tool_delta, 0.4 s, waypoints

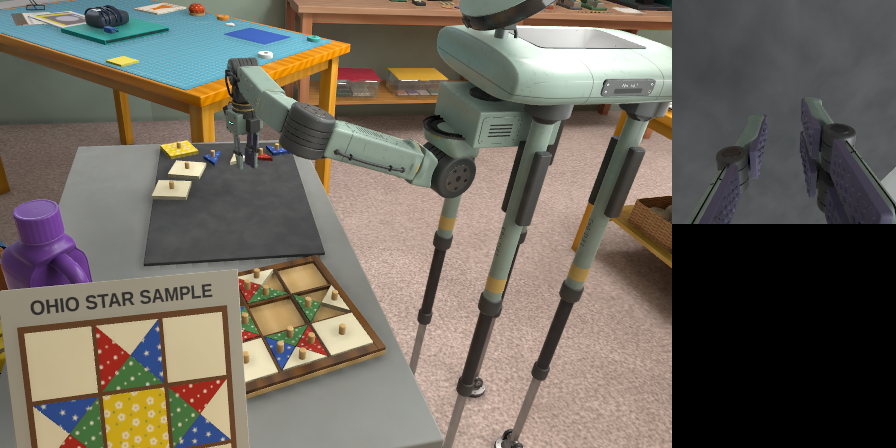R -200 656 1334, 0 100 0, 72 0 69, 24. Base. Camera 750, 4 53 85, 100 -7 0

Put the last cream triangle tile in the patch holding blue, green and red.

R643576512500501504500 B500500500
